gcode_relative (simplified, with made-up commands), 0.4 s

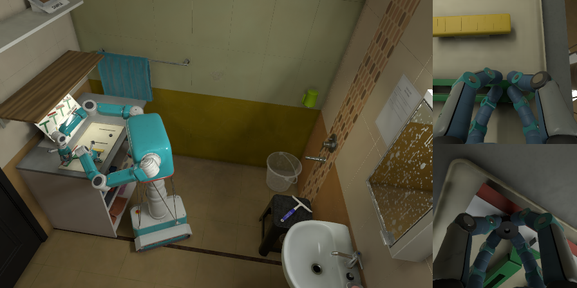R 574 -217 31, 1 0 -100, -64 -77 0, 19, tips 0 -15 122, 18 0 123, 0 18 123, -14 0 122. L 378 -176 37, -27 -51 -82, -90 -16 40, 13, tips 0 13 123, 13 0 123, 0 -13 123, -13 0 123. Base. Camera 134 1413 1541, -30 -67 -68, -94 34 7

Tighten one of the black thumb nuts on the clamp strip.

T1 G91 G1 X0.2 Y0.2 Z-0.2 A0.1 B0.1 C-46.7 S4.0
T1 M100 (middle) 0.0 -0.5 -1.8
T2 G91 G1 X0.0 Y0.0 Z0.0 A0.0 B0.0 C0.0 S17.0
